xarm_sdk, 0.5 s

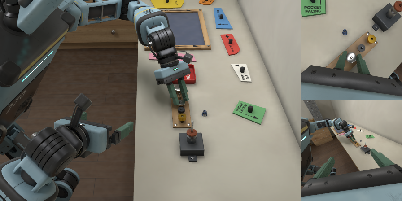R 465 -195 270, 9 93 -36, 100 -7 6, 110. L 528 257 35, 41 -29 -87, -57 -82 1, 31. Base. Camera 810 -883 884, -26 77 -59, 95 32 -1
right.set_servo_cartesian([464.9, -194.8, 269.7, 170.0, -68.8, 95.1])
right.set_gripper_position(850)
left.set_servo_cartesian([527.5, 257.1, 34.5, 179.5, -29.8, -34.2])
left.set_gripper_position(238)
base.move(0.0, 0.0, 0.0)

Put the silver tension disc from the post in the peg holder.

right.set_servo_cartesian([465.0, -194.7, 269.7, 170.0, -68.8, 95.1])
left.set_servo_cartesian([527.3, 257.2, 38.2, 179.6, -29.9, -34.2])
left.set_gripper_position(340)
base.move(0.1, 0.0, 0.0)
